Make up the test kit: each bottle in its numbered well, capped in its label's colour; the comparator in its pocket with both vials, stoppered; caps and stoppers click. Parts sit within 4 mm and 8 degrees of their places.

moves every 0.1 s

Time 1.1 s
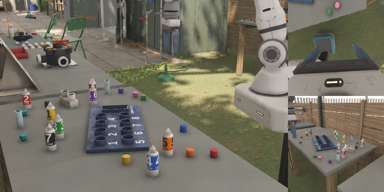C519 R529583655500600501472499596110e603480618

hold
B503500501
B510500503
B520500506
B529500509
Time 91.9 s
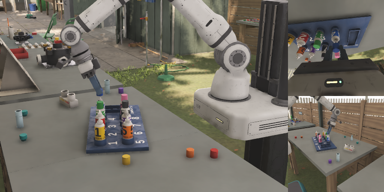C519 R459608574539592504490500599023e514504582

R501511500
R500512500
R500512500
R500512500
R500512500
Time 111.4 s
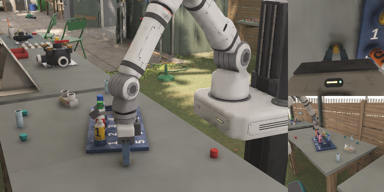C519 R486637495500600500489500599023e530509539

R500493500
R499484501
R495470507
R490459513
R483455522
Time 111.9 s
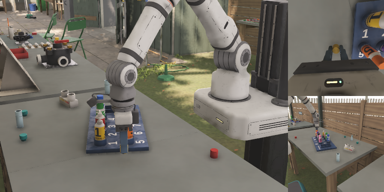C519 R484628496500600500490500599023e533503544

R476458529
R471464534
R469469536
R469476536
R471484534
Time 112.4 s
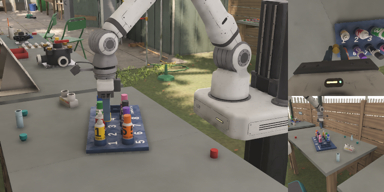C519 R469608514500600500489500599023e533497557

R480497525
R489507513
R496508504
hold
hold
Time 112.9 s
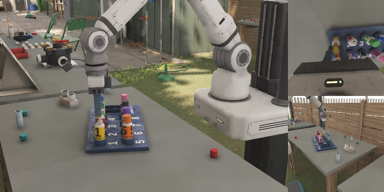C519 R463609521500600500489500599023e530498560

R501500500
hold
hold
R501503500
R501507500
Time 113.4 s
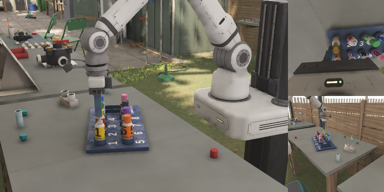C519 R463609521500600500490500599023e530498560

R501510500
R500511500
R500511500
R500511500
R500511500
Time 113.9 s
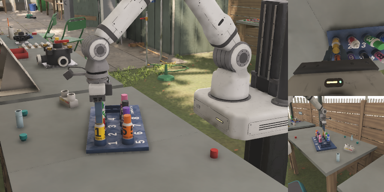C519 R463615521500600500490500599023e528500559

R500511500
R500513500
R500515500
R500515500
hold
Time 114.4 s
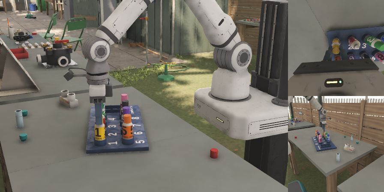C519 R463616521499600500490500599024e527500558

hold
hold
R501507500
R501503500500500499513
R501501500
R500500500
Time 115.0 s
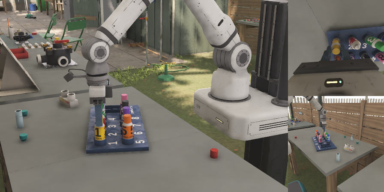C519 R463616521500600500490500599036e527500558

hold
R500497500
R500493500
R501486500
R507476499
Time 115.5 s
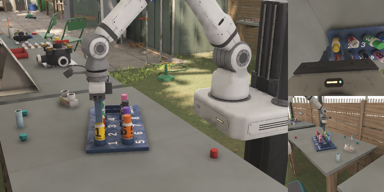C519 R464612521500600500490500599036e528499559

R516470497500499500508
R532477494
R545488492
R552499491
R554505490
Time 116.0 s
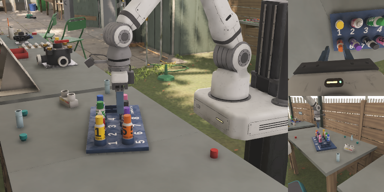C519 R483605517500600500489500599044e542490562

R553511491
R552513491
R552514491
R552515490
R552516490
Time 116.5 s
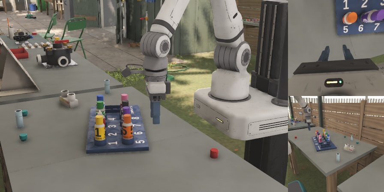C519 R510612513500600500489500599044e553486560

R551515491
R551515491
R551515491
R551516491
R551516491
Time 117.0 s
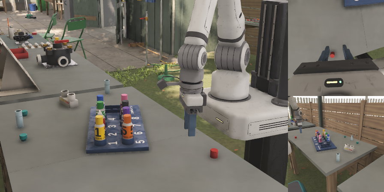C519 R537620508500600500489500599044e562485556

R548517491
R543518492
R530516494
R517511496
R507506499
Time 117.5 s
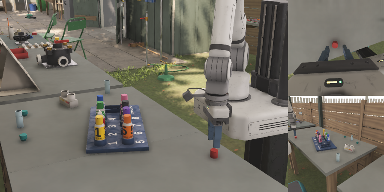C519 R553627505500600500489500599044e568487548

R502502500500501500500
hold
hold
R500505499
R500511498
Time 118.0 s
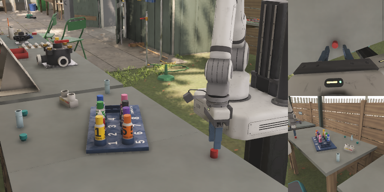C519 R554629505500600500490500599044e568488547

R500518497
R499521498500499500468
R499517499
R500509500500500500500
R500503500
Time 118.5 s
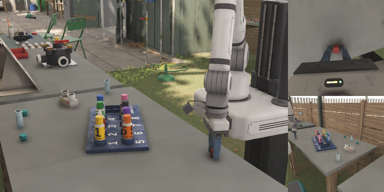C519 R553637504500600500489500599028e565492540

hold
hold
R500499500
R499493501
R496485502
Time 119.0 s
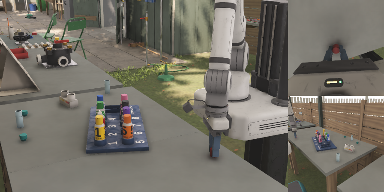C519 R553635504500600500489500599022e566492540

R484476506
R470471512
R458470516
R452473518
R450476519
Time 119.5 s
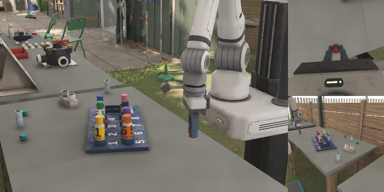C519 R535621511500600499489501599022e562485555

R449479519
R448480519
R448481520
R448481520
R447481520
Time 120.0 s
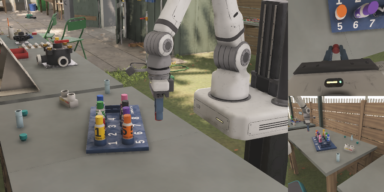C519 R508610521500600500489500599022e556484564

R447481519
R447481519500500500500
R448482519
R448483520
R447487520
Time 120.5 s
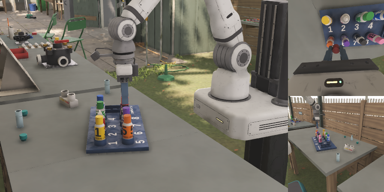C519 R481601531501600500489500599022e546486569

R447492520
R452506518
R461518515
R476522509
R490519503
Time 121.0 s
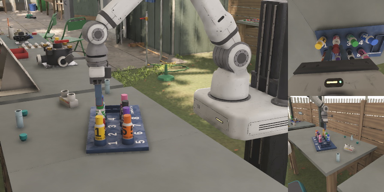C519 R461607538501600500489500599022e532493569

R499511501
hold
hold
hold
R501503500
R501507500
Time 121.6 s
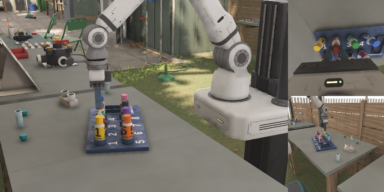C519 R461609538500600500489500599022e530495568

R501510500
R501511500
R500511500
R500511500
R500511500
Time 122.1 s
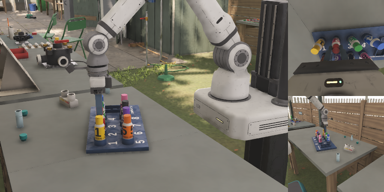C519 R462615538500600500489500599022e528497567

R500511500
R500514500
R500516500
hold
hold
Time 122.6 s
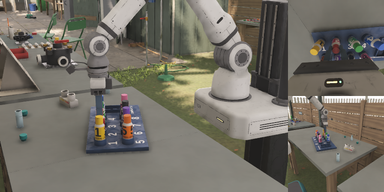C519 R462615538499600500489500599022e527497567

R500509499
R500503500500500499513
R500502500
R501501500
hold
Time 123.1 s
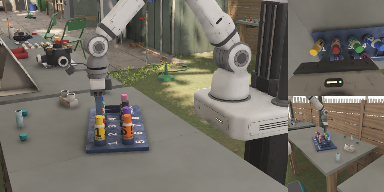C519 R462616538501600500489500599036e527497567

R500497500
R500492500
R499485501
R496478508500502500500
R491476519500504500524
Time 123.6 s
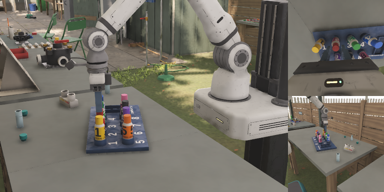C519 R461610539500600500490500600035e529495568

R483482533500507500500
R478492544500511500500
R475500549500514500500
R475505550500516500500
R475508549501517500500
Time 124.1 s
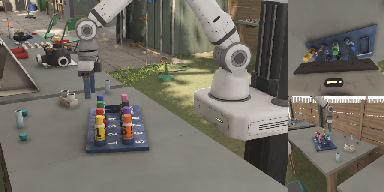C519 R450606561500600499510501599059e525495578

R475510549501518500500
R475511549501519500500
R476510548500519501500
R476510548500519501500
R476510548501519500500
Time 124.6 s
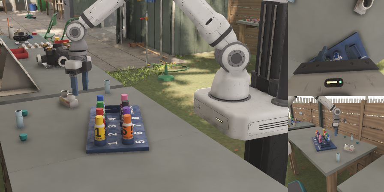C519 R437611586500600499542501591059e516502589

R475511548501518500500
R475511548500518500500
R476511549500517500500
R476511549501516500500
R476511547501513501500
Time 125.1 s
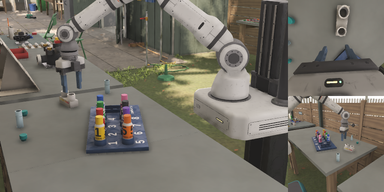C519 R424617611501600500568500573059e505514601

R478509543500511501500
R484507532500507501500
R489504520500504500500
R495502509
hold
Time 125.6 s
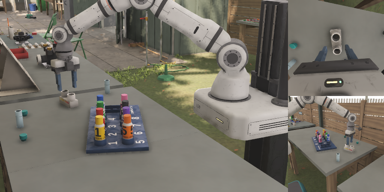C519 R417620625501600499577500564059e500524609

hold
hold
hold
hold
R500508500
R500518500501501501500
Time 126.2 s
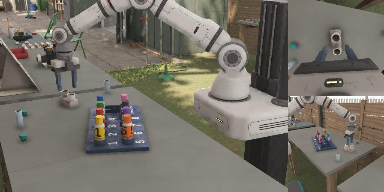C519 R417621626500600500576500564059e500524609

R500528500
R500531500500500500475
R501524500
R500513500
hold
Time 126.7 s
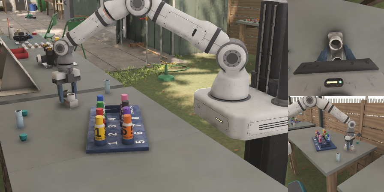C519 R417634626500600500577500564046e496529609

R501501500
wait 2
R500501500500500500494
R500499500
R501493499
R504485497500499500500
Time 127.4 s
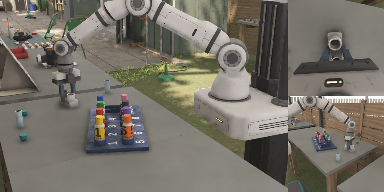C519 R417633626500600500577500564039e497529609

R517478490500493500500
R531476484500488500500
R538480480500483500500
R538485480500481500500
R534491481500480499500
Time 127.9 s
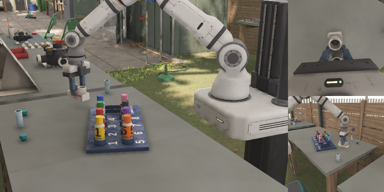C519 R431623618499600500561500580039e507512604

R532493482500480499500
R531494483500480500500
R531494484500480500500
R531495484499480500500
R530496483499480499500
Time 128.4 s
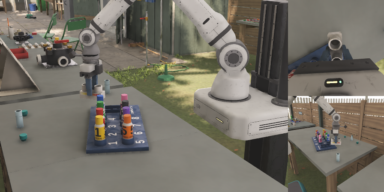C519 R447620609500600500528500596039e518501600

R531496483500481499500
R534497482500481500500
R538501480500481500500
R538505479500483500500
R528509484500488500500
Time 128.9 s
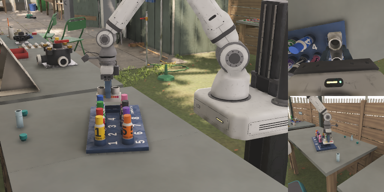C519 R465621599500600500495500600039e528493595

R516511491500494500500
R506508497
hold
hold
hold
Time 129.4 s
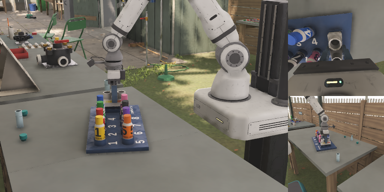C519 R469624597500600500490500599039e528493594

R501504501
R501508501
R501511500500499499500
R500511500
R500510500500500500500
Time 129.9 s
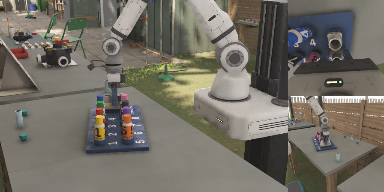C519 R470628597500600500489500599039e526494594

R500510500
hold
hold
R500501500
hold
R500500500
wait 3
R500500500500500500513
hold
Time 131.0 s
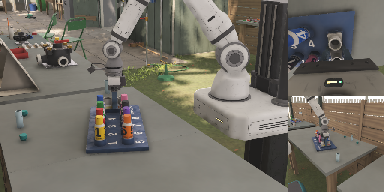C519 R470630597500600500489500599043e524496594

R500501500
hold
hold
hold
R501497500
R501490500
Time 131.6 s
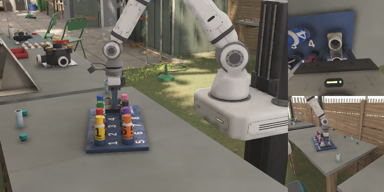C519 R470630597500600500489500599052e524496594

R500481500
R499471500
R494468498500500500492
R482475493499500501500
R467485487499500502500
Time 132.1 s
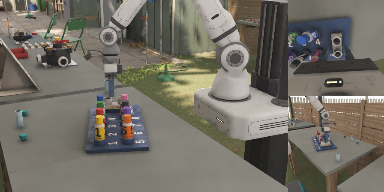C519 R465617595499600500489500599044e531491593

R455493483500500503500
R449496481500500505500
R447499480499500506500
R446500480499500507500
R445502480499500507500
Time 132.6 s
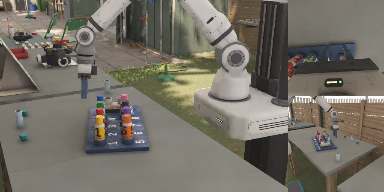C519 R439615585490600499489500599044e520499589

R446502480499500507500
R446502480499500508500
R445502480499500508500
R445502480499500508500
R446502480500500507500
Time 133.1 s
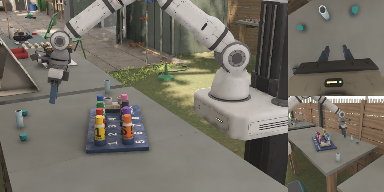C519 R411617575478598497489500599044e506513584

R446502480500500507500
R447502481499500506500
R449502482499500506500
R456502484
R469501488500500503500
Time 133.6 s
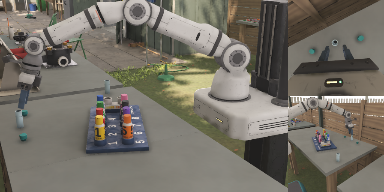C519 R386617565471596497489500599044e493534579

R481501494
R492499498
hold
hold
R500500500500500501500
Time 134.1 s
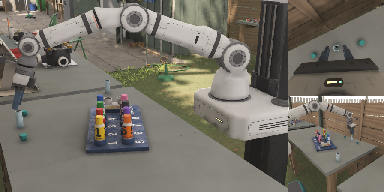C519 R383618564469595497489500599044e491540578

R500500500
hold
hold
R500506501
R500514501
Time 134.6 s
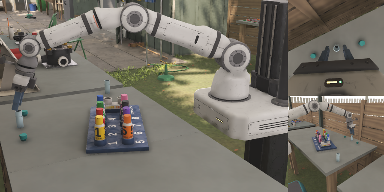C519 R383619564469595497489500599044e491540578

R500523501
R500525500499500500475
R501520500
R500511500500500500500
hold
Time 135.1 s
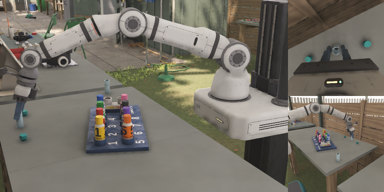C519 R383628564469595497489500599029e489544578

hold
hold
R501499500
R501493500
R504486501500500500496
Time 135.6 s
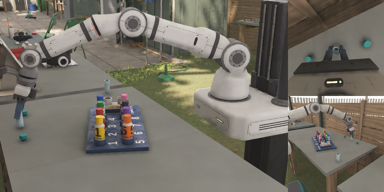C519 R383627564469595497489500599023e489544578

R515479506
R528475512
R540476517
R546480519
R549484519
